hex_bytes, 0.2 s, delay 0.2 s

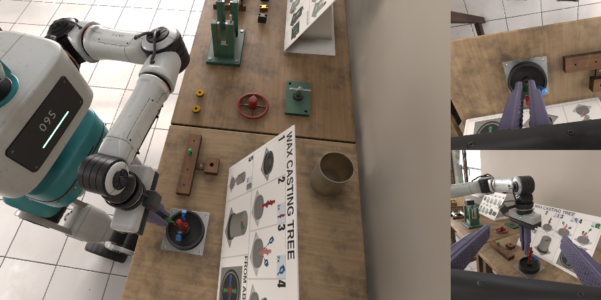R -393 499 27, 81 7 59, 58 7 -81, 128. L -178 672 171, 14 99 -2, 15 0 99, 10. Base. Camera 794, -3 88 47, 100 4 0

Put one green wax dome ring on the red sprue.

8008008008008008000007E87FC82E800800800FFF800800800
